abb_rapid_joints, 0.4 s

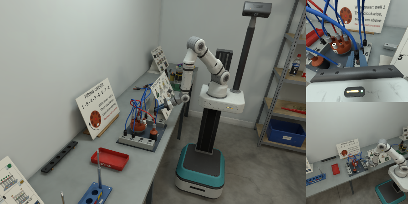R joints 41 44 135 27 -62 0, 396 -409 944, 34 -82 -47, -93 -38 0, 13. Torso joints 589. Base. Camera 1761 -61 1716, -86 -24 -45, -30 95 6
MoveAbsJ [41.1,44.3,135.5,26.6,-61.8,0.1], vmax, fine, tool0;
g_MoveTo 12.9;
Set_torso [589.4];
Set_base [0.0,0.0,0.0];

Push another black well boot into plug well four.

MoveAbsJ [41.8,48.9,133.0,25.2,-63.5,1.4], vmax, fine, tool0;
g_MoveTo 0.0;
